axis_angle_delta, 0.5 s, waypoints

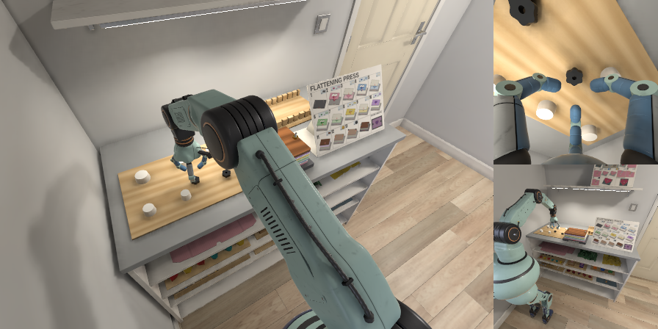R 638 94 928, 0 0 -100, -27 96 0, 46, tips 0 -31 133, 27 15 133, -27 15 133. Base. Head -27 46. Camera 41 174 1561, 62 -31 -72, -45 -89 0

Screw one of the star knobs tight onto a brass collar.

position: 0.2 -0.3 -2.8; rotation: 0.01 -0.01 1.00 28.2; gripper: 4.6; thumb: 0.0 0.0 0.0; index: 0.0 0.0 0.0; middle: 0.0 0.1 0.0
base: 0.0 0.0 0.0
head: 0.0 0.1
